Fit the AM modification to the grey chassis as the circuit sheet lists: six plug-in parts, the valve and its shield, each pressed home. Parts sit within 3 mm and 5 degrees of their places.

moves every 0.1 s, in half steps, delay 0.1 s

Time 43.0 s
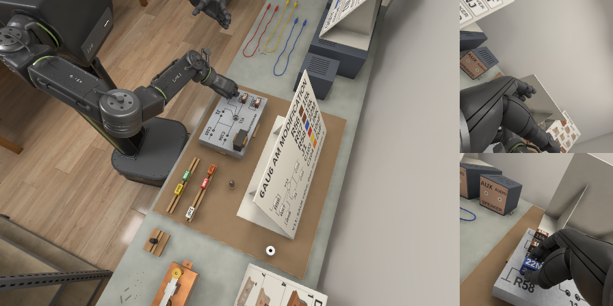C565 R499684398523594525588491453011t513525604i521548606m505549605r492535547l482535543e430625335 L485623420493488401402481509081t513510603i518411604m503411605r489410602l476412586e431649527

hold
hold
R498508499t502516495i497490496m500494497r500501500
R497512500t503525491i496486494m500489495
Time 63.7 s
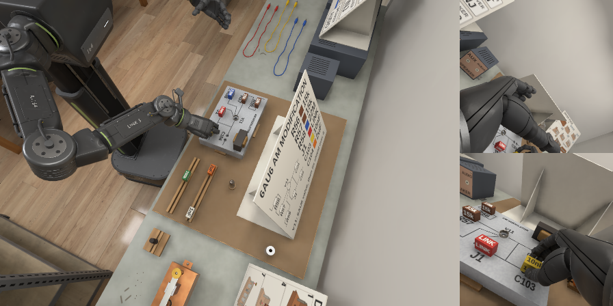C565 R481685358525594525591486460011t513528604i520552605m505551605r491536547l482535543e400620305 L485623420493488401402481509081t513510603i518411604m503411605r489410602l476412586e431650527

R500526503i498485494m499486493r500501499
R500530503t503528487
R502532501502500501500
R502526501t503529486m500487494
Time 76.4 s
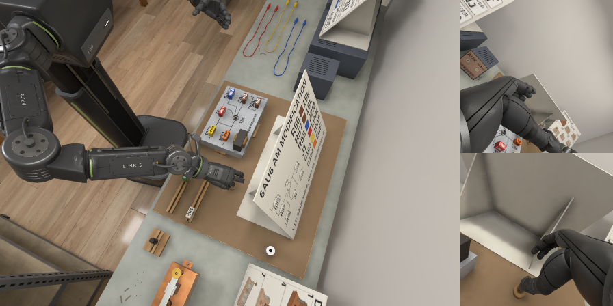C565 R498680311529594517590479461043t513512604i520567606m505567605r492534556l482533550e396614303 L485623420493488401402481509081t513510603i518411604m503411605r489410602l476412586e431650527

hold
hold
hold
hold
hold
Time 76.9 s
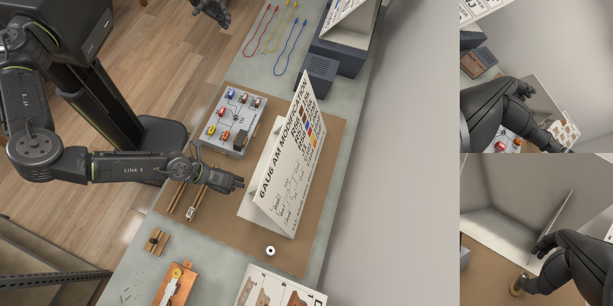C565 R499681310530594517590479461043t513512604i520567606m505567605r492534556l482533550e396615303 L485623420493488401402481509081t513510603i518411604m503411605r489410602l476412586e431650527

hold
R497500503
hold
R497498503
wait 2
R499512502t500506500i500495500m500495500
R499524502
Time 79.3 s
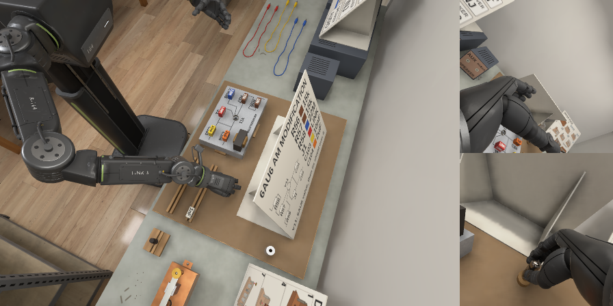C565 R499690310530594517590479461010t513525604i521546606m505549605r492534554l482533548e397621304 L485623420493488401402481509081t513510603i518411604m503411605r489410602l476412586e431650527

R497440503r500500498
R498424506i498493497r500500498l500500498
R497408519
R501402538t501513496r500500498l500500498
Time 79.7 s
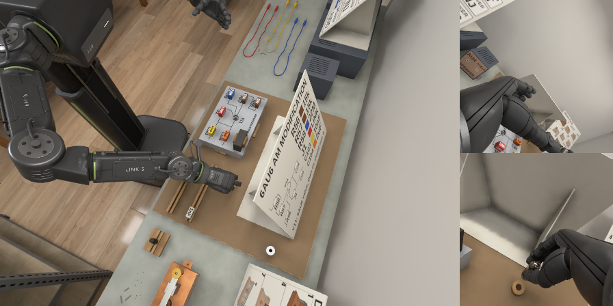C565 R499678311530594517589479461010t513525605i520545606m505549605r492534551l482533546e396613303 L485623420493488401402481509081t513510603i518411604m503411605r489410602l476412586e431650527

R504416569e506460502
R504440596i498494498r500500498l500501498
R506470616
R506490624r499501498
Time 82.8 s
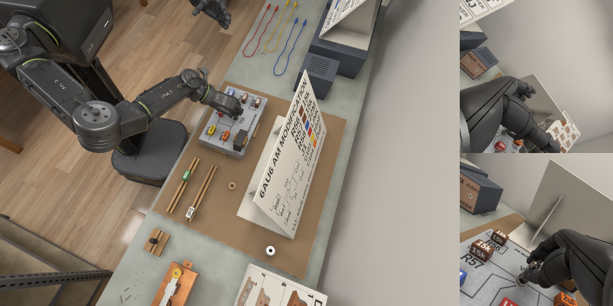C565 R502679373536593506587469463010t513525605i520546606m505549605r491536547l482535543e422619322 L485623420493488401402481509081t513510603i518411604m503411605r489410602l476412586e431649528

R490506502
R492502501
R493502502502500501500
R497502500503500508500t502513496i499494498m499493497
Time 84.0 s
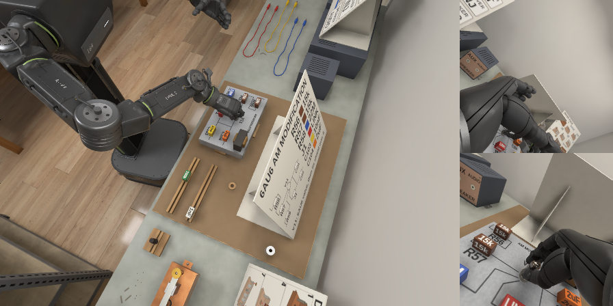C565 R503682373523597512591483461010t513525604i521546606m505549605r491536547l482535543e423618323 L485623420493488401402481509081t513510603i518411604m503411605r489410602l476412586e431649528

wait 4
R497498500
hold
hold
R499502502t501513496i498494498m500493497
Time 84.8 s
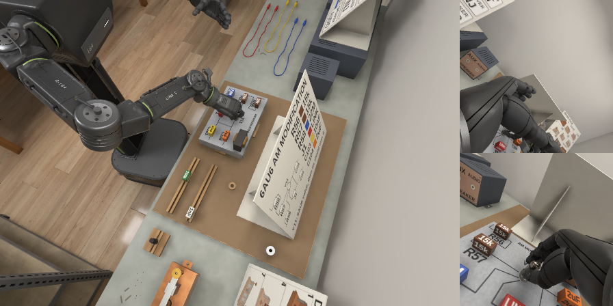C565 R502682373523597512591483461010t513525604i521546606m505549605r491536547l482535543e423618323 L485623420493488401402481509081t513510603i518411604m503411605r489410602l476412586e431649528

R499508502t501515495i498493497m500492496
R499510502t501516495
R497512500
R499514502t501517494i497492497m499491496
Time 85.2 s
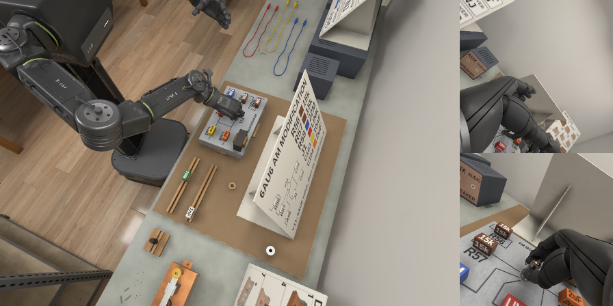C565 R503683373523596512591483461009t513526604i521545606m505549605r491536547l482535543e423619323 L485622420493488401402481509081t513510603i518411604m503411605r489410602l476412586e431649528

R499516502t501519494m499490496
R500516500t502521492i497490496m499489495
Rt502520493
R498506499e503496503
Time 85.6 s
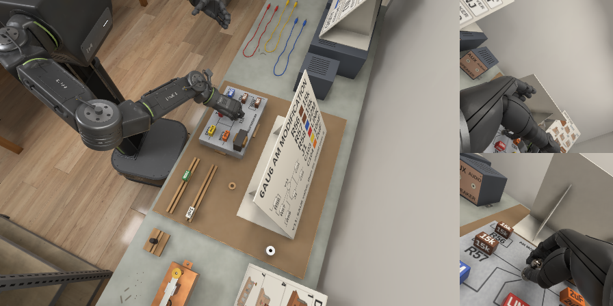C565 R503683373523596512591483461007t514527604i521543605m504549605r491536547l482535543e423619324 L484622420493488401402481509081t513510603i518411604m503411605r489410602l476412586e431649527

R497496500t501519493i497493498
R496490499
R496486499
R496486499500500500500i498491496
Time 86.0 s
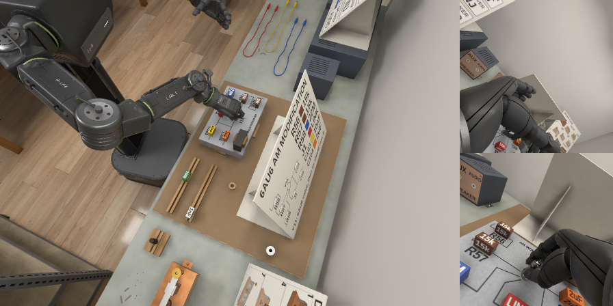C565 R503683373523597512591484462008t513527604i520545606m504549605r491536547l482535543e423618323 L485623420493488401402481509081t513510603i518411604m503411605r489410602l476412586e431649527

hold
hold
R496488499
Rt501520493i497493498m501487494
Rt501516495i498495498m501490495
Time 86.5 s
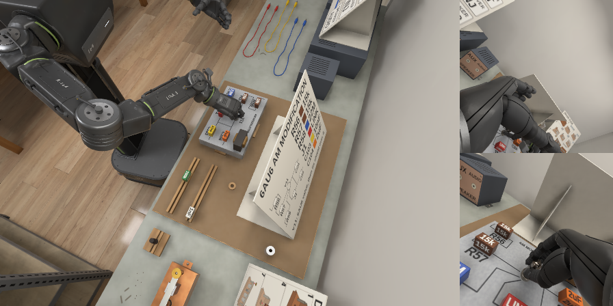C565 R503682373522597512591484462008t513526604i521544606m505550606r491536547l482535543e423618323 L485623420493488401402481509081t513510603i518411604m503411605r489410602l476412586e431649528

R497494497t500505499i499498499m500496499
R496500499t500500499i500499499m499500500
Rt500499499i500500499m499501499
R496494499t500499499i500501499m500502499
R497480497t500498500i500503500m500502499
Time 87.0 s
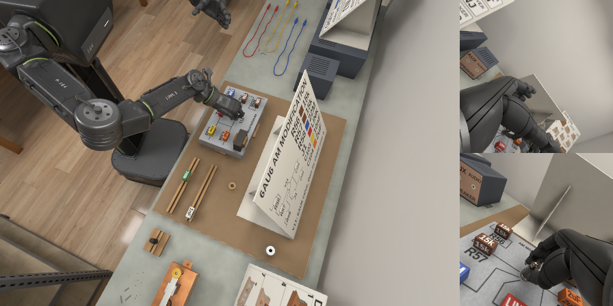C565 R502682373523597512591483462011t513525604i521545605m503552606r491536547l482535543e423618323 L485623420493488401402481509081t513510603i518411604m503411605r489410602l476412586e431649528

R494462495t500495501i500507500m500505500r500500501l500499501
R485444484t500490501i500517500m500511500r500498503
R471436469t500485500i500522499m501515500r500499505l500498504e474460469
R452440448494500498500t500486500i499519500m501514500r500499503l500499503e454460452
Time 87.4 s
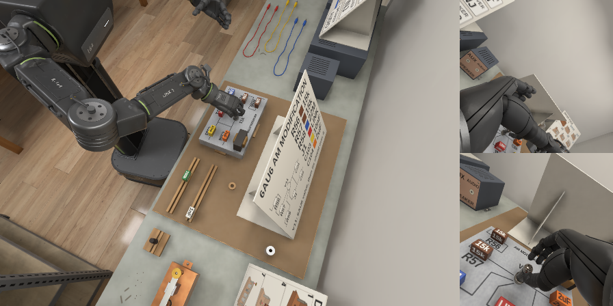C565 R501674371523597512591483462033t513516605i521561605m504562606r492534550l482534544e420613320 L485623420493488401402481509081t513510603i518411604m503411605r489410602l476412586e431649528

R434450427488500495500t500492500i499510500m501508500r500500502l501498503e433464442
R420466412484502494500r500500502l501499502
R415476405484502494500m501501500l501499502
R414484407484502494500t500501500r500500502
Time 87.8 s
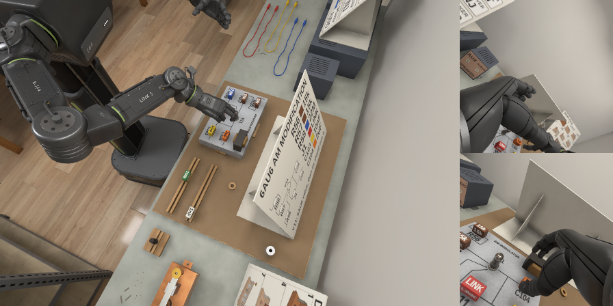C565 R489667357527596504590477462050t512508604i520570605m505570606r492534553l482532548e407609309 L485623420493488401402481509081t513510603i518411604m503411605r489410602l476412586e431649528

R418486411485500495500r500500502l500500501
R428488422487500497500l500500501
R442490436490500496500r500500502e421496469 Le503500500
R462494459r500500501l500501501
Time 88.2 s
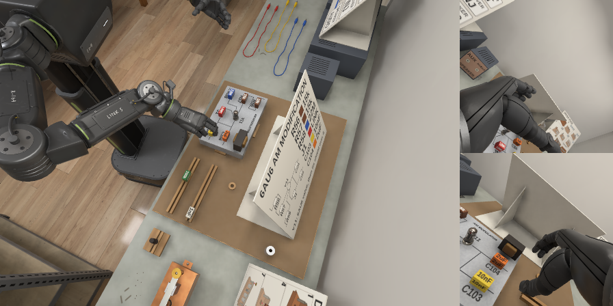C565 R476664343530595497589471464049t512508604i520570605m505570606r492534555l482532549e390609301 L485623420493488401402481509081t513510603i518411604m503411605r489410602l476412586e431649528

hold
R494500495499502502500
hold
hold
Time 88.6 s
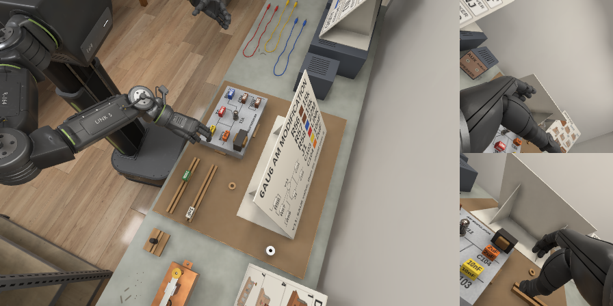C565 R474664340530595496589471464049t512508604i520570605m505570606r492534555l482533550e387608300 L485623420493488401402481509081t513510603i518411604m503411605r489410602l476412586e431649528

B501499500
B507494500
B519485500
R501502496 B531475500
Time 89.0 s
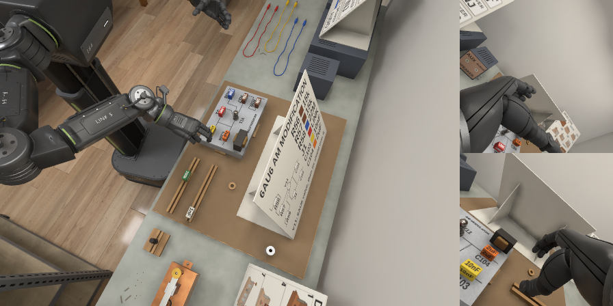C565 R476663338530595495589470464049t512508604i520570605m505570606r492534555l482533550e390608296 L486622418493487401402482509081t513510603i518411604m503411605r489410602l476412586e434649524

B538469500
B539468500
B533473500
B523481500
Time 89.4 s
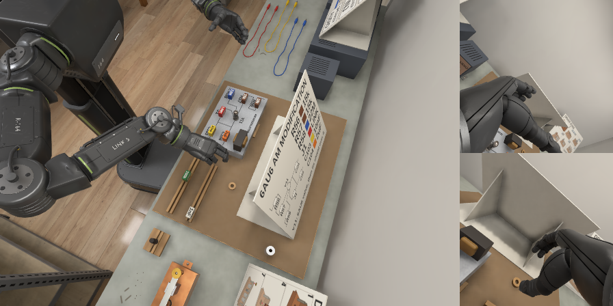C565 R490665320529596496589472464049t512508604i520570605m505570606r492534555l482533550e402608280 L501623399493488401402481509081t513510603i518411604m503411605r489410602l476412586e446649508

hold
hold
hold
hold
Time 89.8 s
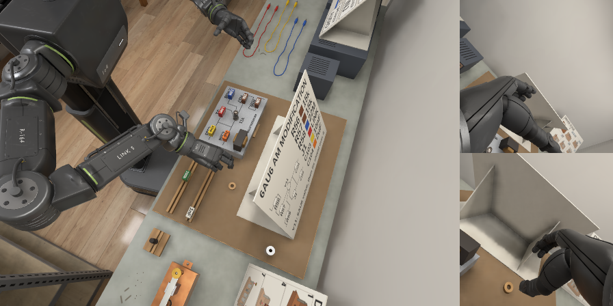C565 R490663319530595495589470464049t512508604i520570605m505570606r492534555l482533550e403608278 L500622399493488401402482509081t513510603i518411604m503411605r489410602l476412586e447649506

hold
hold
hold
hold
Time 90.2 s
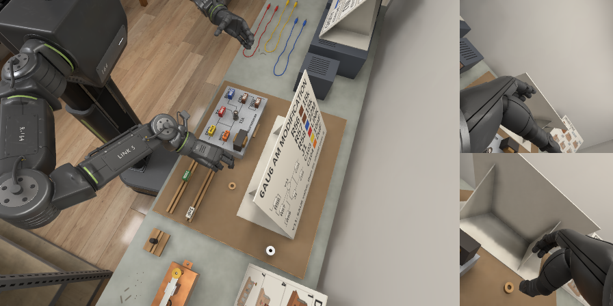C565 R491664318529596496589471464049t512508604i520570605m505570606r492534555l482533550e404608278 L502623398493488401402481509081t513510603i518411604m503411605r489410602l476412586e448649506

hold
hold
hold
hold
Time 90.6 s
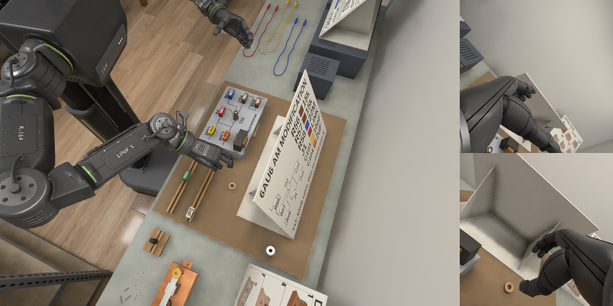C565 R490664319529595495589471464049t512508604i520570605m505570606r492534555l482533550e404608278 L501623398493488401402481509081t513510603i518411604m503411605r489410602l476412586e448649506

hold
hold
R497500500 L496502502
R499502502
hold
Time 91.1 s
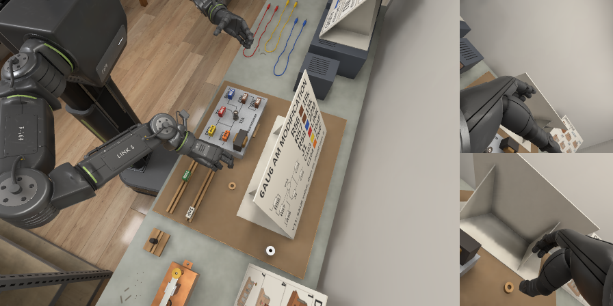C565 R490664318530595495589471464049t512508604i520570605m505570606r492534555l482533550e404608278 L501623398493488401402481509081t513510603i518411604m503411605r489410602l476412586e447649506

hold
hold
R501502477497500500500
R505504451494500500500
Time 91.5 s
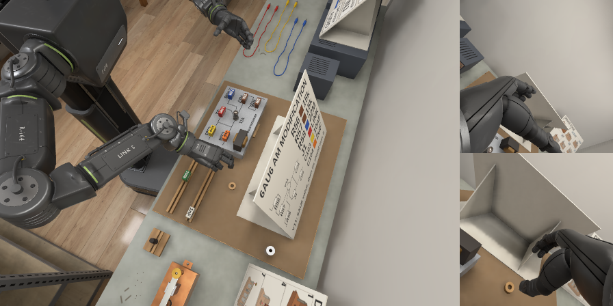C565 R491665318529595495589471464049t512508604i520570605m505570606r492534555l482533550e403609278 L501623398493488401402481509081t513510603i518411604m503411605r489410602l476412586e447649506

R508506420489502501500
R511508401487502500500
R515510388486502501500
R517510383486502501500
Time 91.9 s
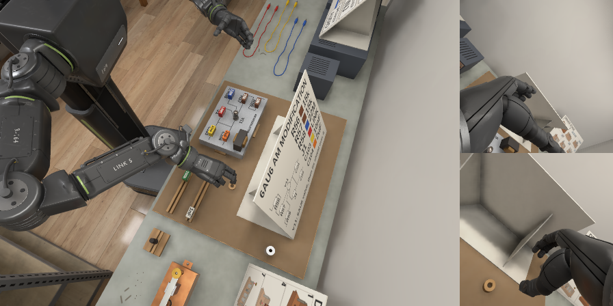C565 R493666302529595489589469466049t512508604i520570605m505570606r492534555l482533550e398609276 L501623398493488401402481509081t513510603i518411604m503411605r489410602l476412586e447649506

R520510379483502501500
R524512381483502501500e497498500 Le503500500
R534516384483504501500e519500503
R549518392484502500500e540500508
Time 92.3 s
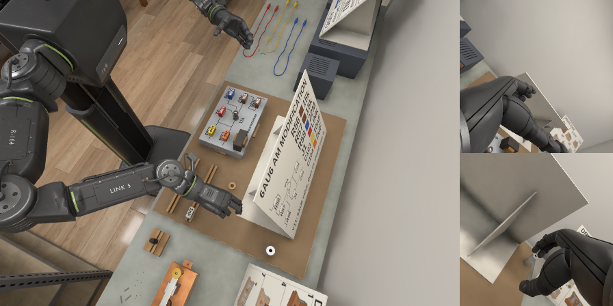C565 R497669281527594480589467468049t512508604i520570605m505570606r492534555l482533550e396610276 L501623398493488401402481509081t513510603i518411604m503411605r489410602l476412586e448649506

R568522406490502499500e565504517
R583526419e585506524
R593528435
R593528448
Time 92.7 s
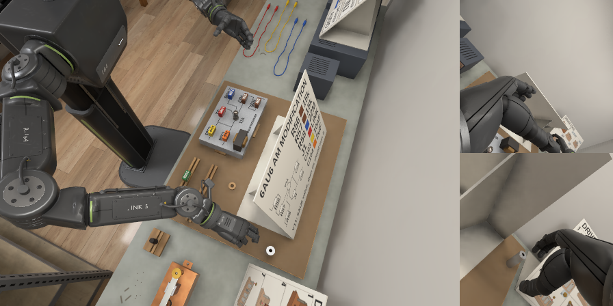C565 R510674265527593476589467468049t512508604i520570605m505570606r492534555l482533550e409610280 L501623398493488401402481509081t513510603i518411604m503411605r489410602l476412586e448649506

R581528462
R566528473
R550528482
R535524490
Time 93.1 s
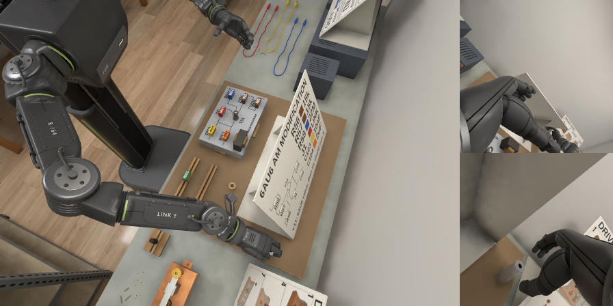C565 R523679259527593476589466468049t512508604i520570605m505570606r492534555l482533550e423614287 L501623398493488401402481509081t513510603i518411604m503411605r489410602l476412586e448649506

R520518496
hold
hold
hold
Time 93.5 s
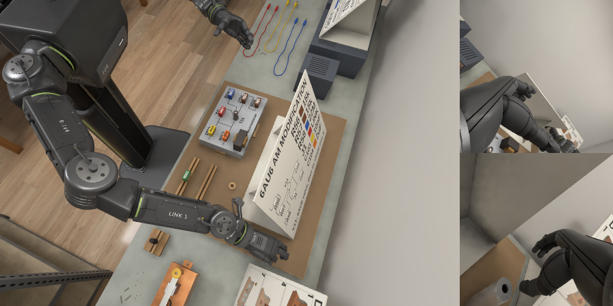C565 R526682258527593476589466468049t512508604i520570605m505570606r492534555l482533550e426617289 L501623398493488401402481509081t513510603i518411604m503411605r489410602l476412586e448649506

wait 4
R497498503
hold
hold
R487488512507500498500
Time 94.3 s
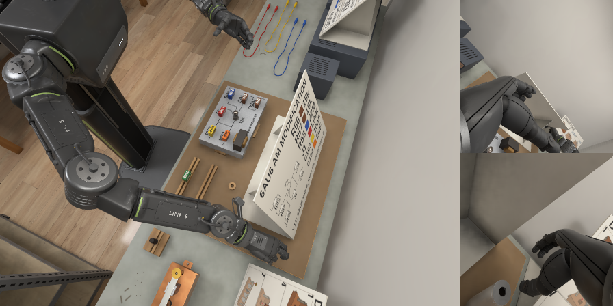C565 R526682258527593475588466468049t512508604i520570605m505570606r492534555l482533550e426617289 L501623398493488401402481509081t513510603i518411604m503411605r489410602l476412586e448649506

R475480523514500496500
R463480534522498493500
R458492540526498491500
R460506537528498489500
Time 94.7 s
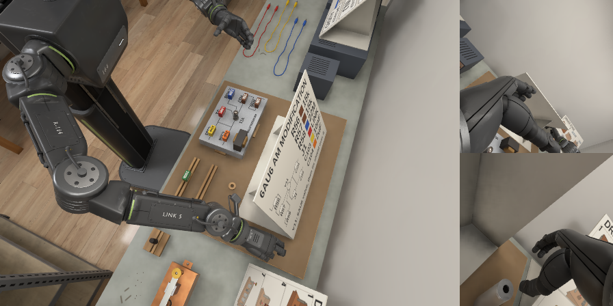C565 R522679262530594483588466466049t512508604i520570605m505570606r492534555l482533550e419615284 L501623398493488401402481509081t513510603i518411604m503411605r489410602l476412586e448649506

R467516532525498493500
R480514520
R488508511
hold
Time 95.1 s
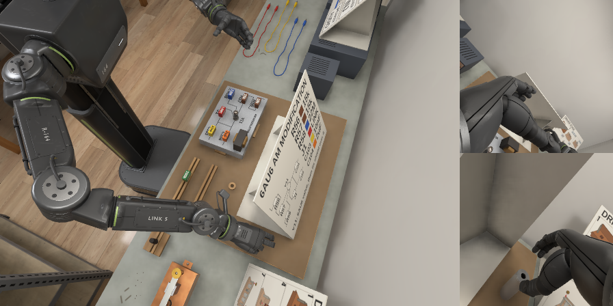C565 R517681267534594495586467462049t512508604i520570605m505570606r492534555l482533550e414617282 L501623398493488401402481509081t513510603i518411604m503411605r489410602l476412586e448649506

hold
hold
R499512502t500503500i500497500m500497500
R499526502501500498500t500505500i500495500m500495500
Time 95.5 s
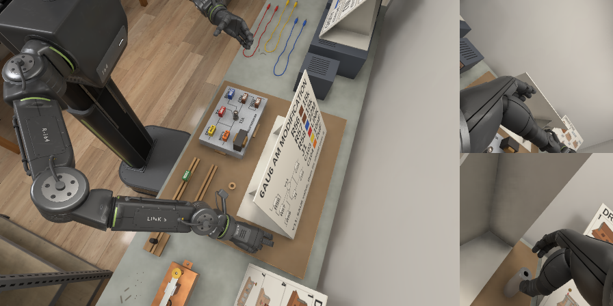C565 R517682267534594496587467462048t512509604i520570605m505570606r492534555l482533550e414617282 L501623398493488401402481509081t513510603i518411604m503411605r489410602l476412586e448649506

R499536502t500505500i500495500m500495500 L499500502
R497536500t500505500i500495500m500494500
R497528503t500504500i500495500m500494500e512518508
R497522503t500504500i500495500m500494500
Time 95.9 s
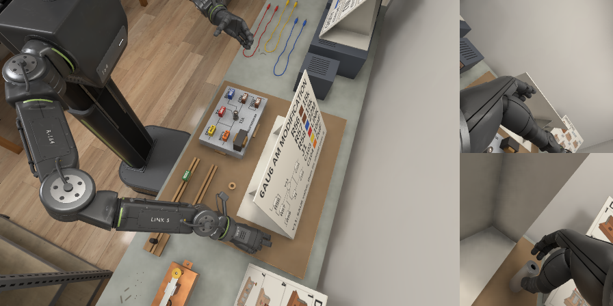C565 R517688267534594497586467462036t513515605i520564605m505562606r492534555l482533550e415621283 L501623398493488401402481509081t513510603i518411604m503411605r489410602l476412586e448649506

Rt500504500i500495500m500494500
R497506500t500504500i500495500m500494500
Rt500504500i500495500m500494500
Rt500504500i500495500m500494500
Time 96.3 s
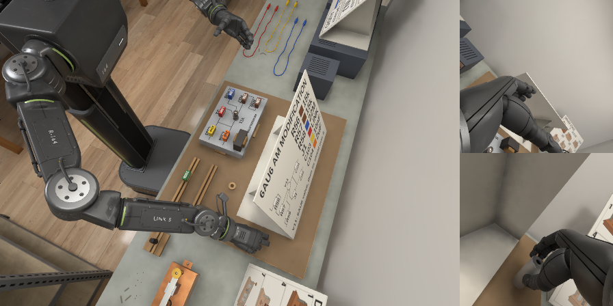C565 R517690267534594496586467462025t513519605i520557605m505555606r492534555l482533550e415622283 L501623398493488401402481509081t513510603i518411604m503411605r489410602l476412586e448649506

R499498502t500499500i500495500m500499499
Rt500499500i500495500
Ri500495500m500500499
R499494502i500494500
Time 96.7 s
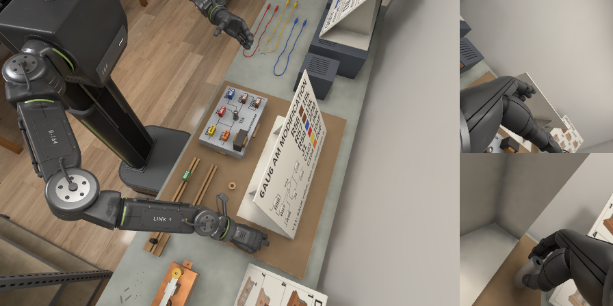C565 R517690267534594496586467462023t513518605i520552606m505555605r492534555l482533550e415622284 L501623398493488401402481509081t513510603i518411604m503411605r489410602l476412586e448649506

R495480503t500505499i499499499
R490462505t501510498i499498499m500497499r500500498l500500499
R481442513t501509498i499500499m500498499l500500498
R468430525500496500500t500507499i500498499m500496499r500500497l501500498
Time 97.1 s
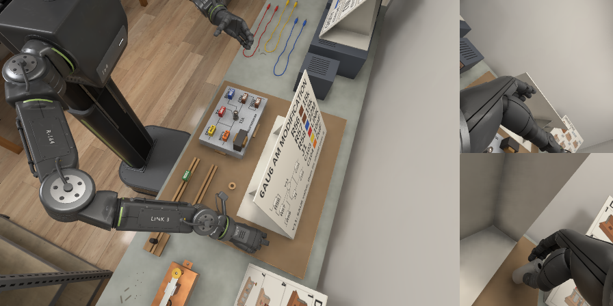C565 R516685268534594496586467462019t513521604i520551605m505555605r492534554l482533549e413619282 L501623398493488401402481509081t513510603i518411604m503411605r489410602l476412586e448649506

R448432545500492500500i500497499l501500498
R428438565500486500500t500507499i499496499m500494498r500500498l501501498
R420446584500484500500t500509498r500500498e422470474
R423450595502482501500t500511498r500500498l500500498
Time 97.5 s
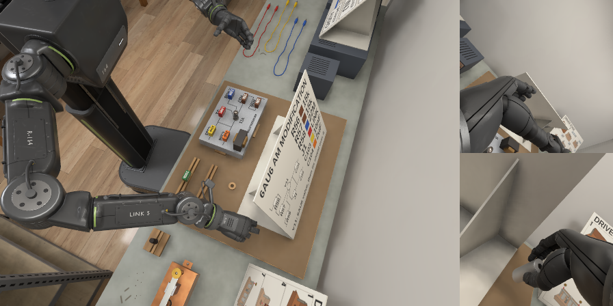C565 R506674277535594498588466467018t513521604i520550605m506554605r492534552l483534546e400613277 L501623398493488401402481509081t513510603i518411604m503411605r489410602l476412586e448649506

R437460609502478501500t500512497i500496499m499494498r500500498l500500498
R453466618502476501500r500500498
R474474625502474501500r500500498l500500498
R488478630502472501500m500493497r500501498l500501498
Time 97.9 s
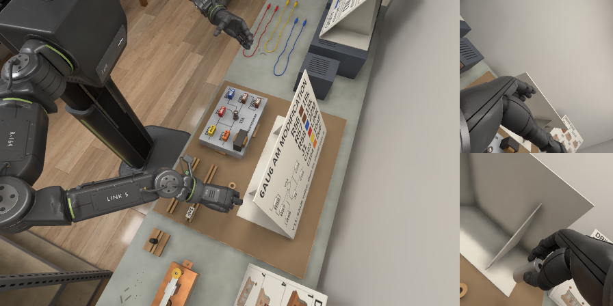C565 R497668297535594502592467478017t513522604i520549605m505554605r492534549l482534544e393611276 L501623398493488401402481509081t513510603i518411604m503411605r489410602l476412586e448649506

R500482632502472501500
R504484633500472500500e553494509
R505484631501474498500e559492514
R505484631501474498500r500501499e565490519
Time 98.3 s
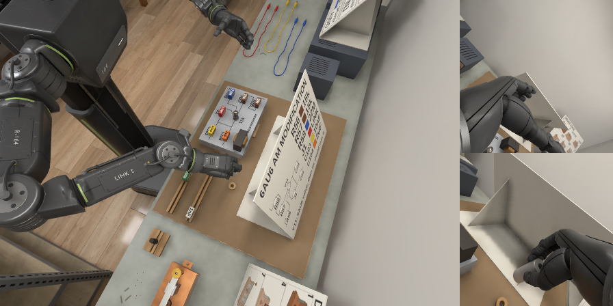C565 R498665319534594508594467494017t513522604i520549605m505554605r492535548l482535543e401610277 L501623398493488401402481509081t513510603i518411604m503411605r489410602l476412586e448649506

R505486631502474501500
R505484631500474500500
R505484631500474500500
R505484631501474498500e579496540
